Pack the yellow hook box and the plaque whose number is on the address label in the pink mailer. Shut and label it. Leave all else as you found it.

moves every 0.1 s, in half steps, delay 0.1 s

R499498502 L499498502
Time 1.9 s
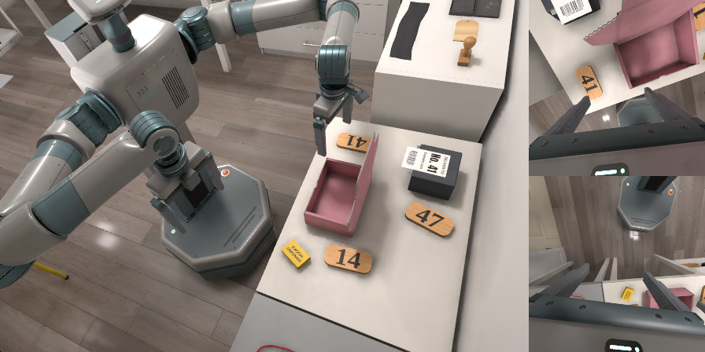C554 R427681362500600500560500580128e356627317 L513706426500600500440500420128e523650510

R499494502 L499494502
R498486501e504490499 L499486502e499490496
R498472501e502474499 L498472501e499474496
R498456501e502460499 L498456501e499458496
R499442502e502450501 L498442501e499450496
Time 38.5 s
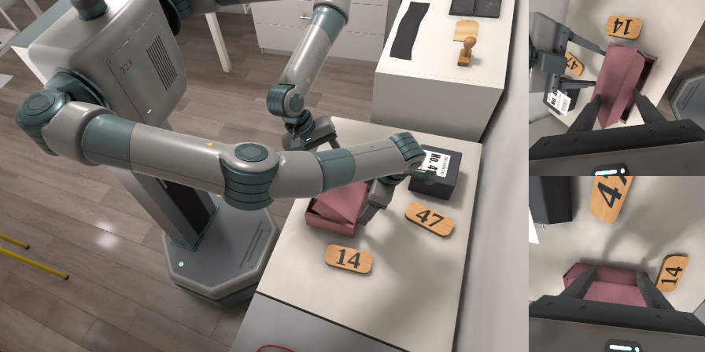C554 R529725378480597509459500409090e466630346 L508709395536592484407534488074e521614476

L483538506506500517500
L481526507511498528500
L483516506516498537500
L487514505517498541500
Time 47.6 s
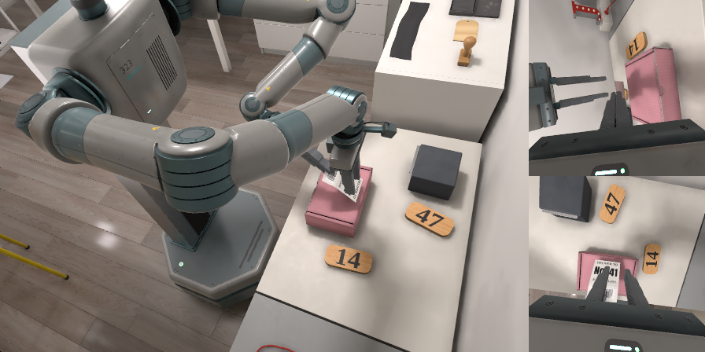C554 R520697380508600497460500408035e457596329 L508698391570542442460590517000e519642484

hold
hold
hold
hold
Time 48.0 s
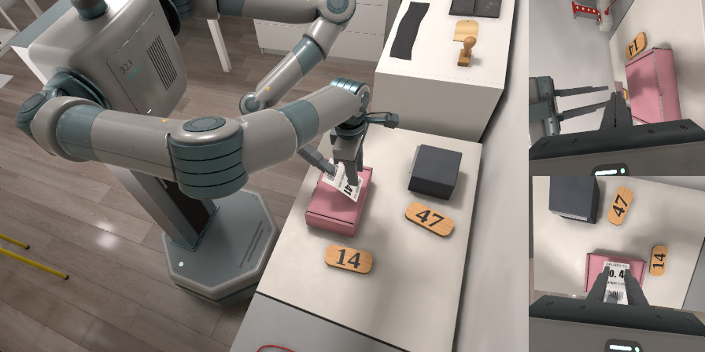C554 R522698385509600496460500408035e459597333 L508698391570542442460590517000e519642483

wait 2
R492514502 L497516503
R486530504499500502500 L493536506498502499500
R483550505 L487550507
R481562507 L484554508497502497500e488544501
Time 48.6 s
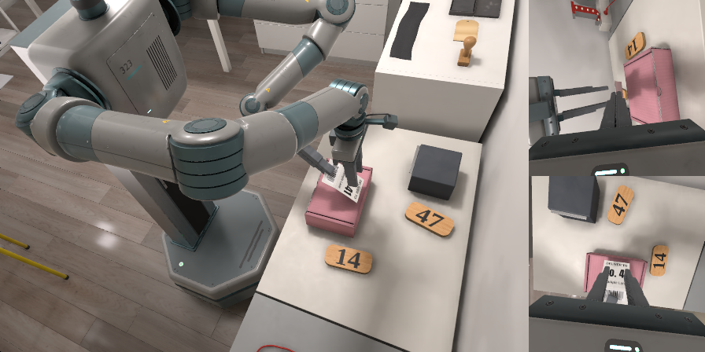C554 R521700385509600496460500408035e459598333 L507700391570542442460590517000e518643484

R481566507 L482550509e485544498
R481566507 L481548507498500494500e483554505
R486558504 L483540506e481558513
R490554503 L485534506499500496500e482552517
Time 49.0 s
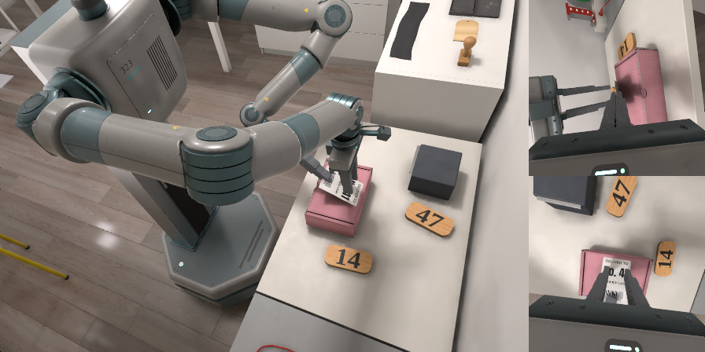C554 R519710386508600496460499408035e461604334 L505709392570540441462591516000e516651484

R494544502 L491522504e488536516
R496534501
R498522501505500511500
R498510501510500522500
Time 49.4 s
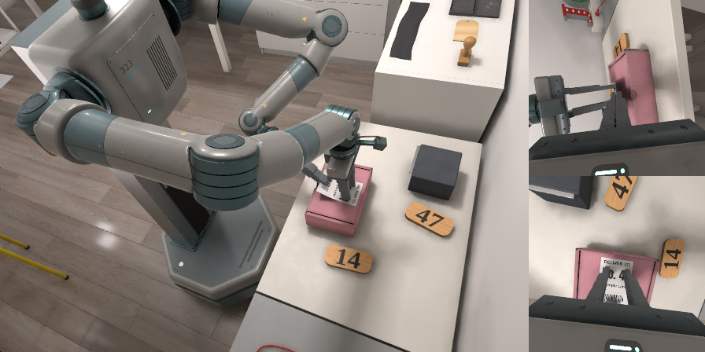C554 R518718386508600496460499408035e462609334 L504713393571538441464592516000e514658486

R496508501510500522500
R496506501
hold
hold
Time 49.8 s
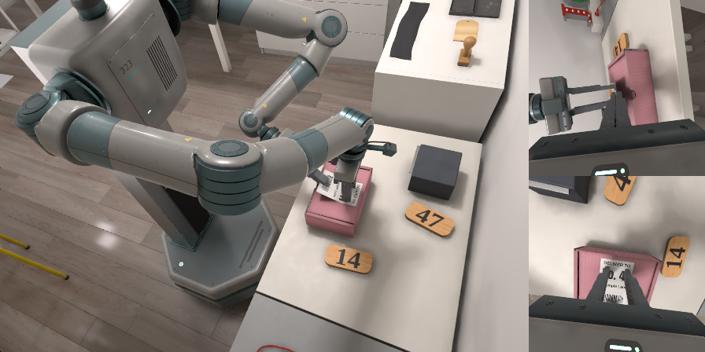C554 R518719386498600501460500408035e462613335 L504714393571538441464592516000e514659487

hold
hold
L496498501500500500513
hold
hold
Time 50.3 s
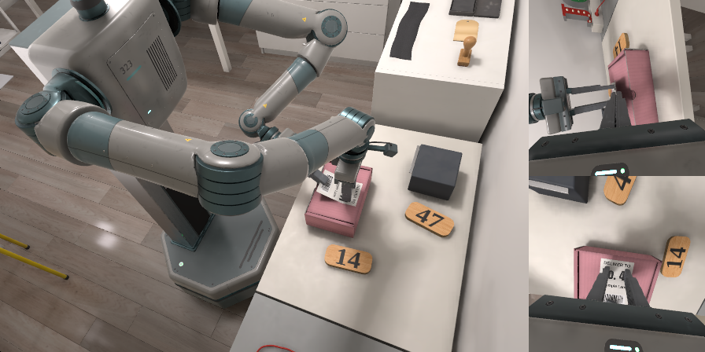C554 R518719386498600501460500408035e462614335 L504714393571538441464592516005e514658487

hold
L488498503
L470496512
R494492502 L466490529501500504500e490526532
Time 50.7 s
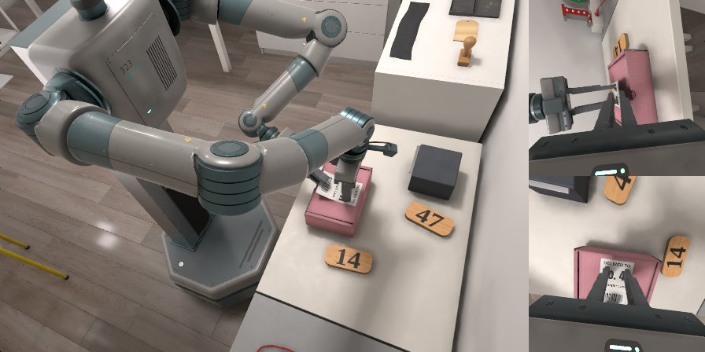C554 R518719386498600501460500408035e462614335 L503714393571538441464592516013e514659487

R490470503 L480482551505500511500e499506566
R477458508 L513474573509500520500e514462602
R457456519 L544468590514500529500e527408629
R441474526 L569464598520498536500e528370641
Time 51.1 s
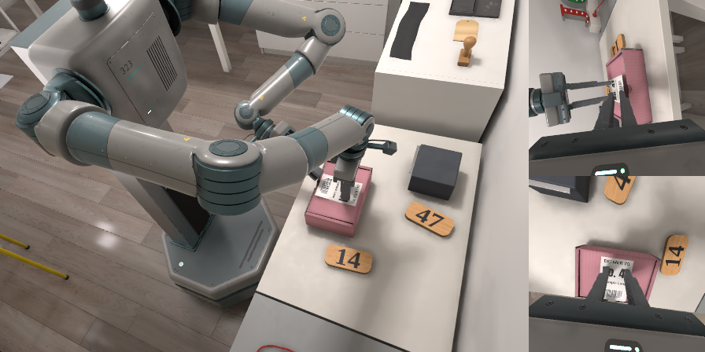C554 R517717386497600501460500408035e462611334 L500712398569542441460590517013e513660494

R435498527 L585456598523494540500e522346639
R447516520 L591452590528490538500e513342614
R464530513 L593446581530486536500e505342583
R481534505 L591442572533482533500
